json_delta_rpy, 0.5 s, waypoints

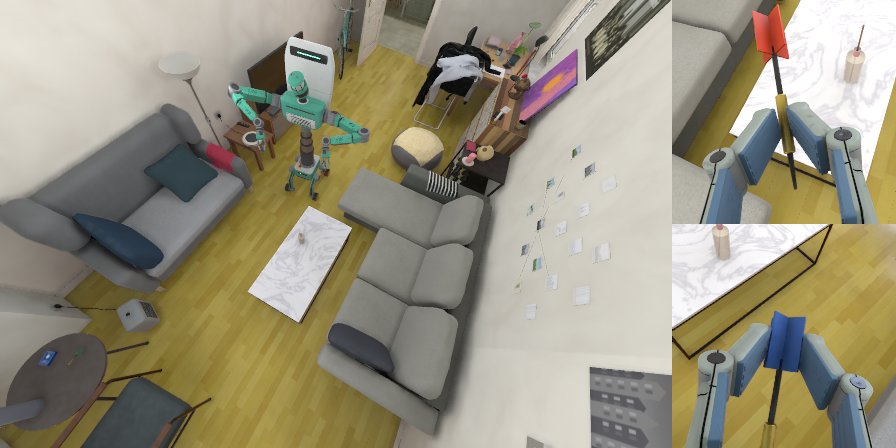R 536 -185 1022, 70 38 -60, 47 -88 -1, 20. L 506 406 1020, 75 31 -59, 38 -92 1, 8. Base. Camera 1771 816 2538, -45 -8 -89, -33 94 8

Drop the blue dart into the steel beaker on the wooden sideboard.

{"right": {"position": {"x": 0.0, "y": -0.4, "z": -0.1}, "rotation": {"roll": 0.1, "pitch": 0.0, "yaw": 0.0}, "grip": 0.00}, "left": {"position": {"x": 0.1, "y": -0.4, "z": 0.1}, "rotation": {"roll": 0.1, "pitch": 0.0, "yaw": 0.0}, "grip": 0.00}, "base": {"forward": -154.1, "left": 26.7, "turn_left": 5.1}}
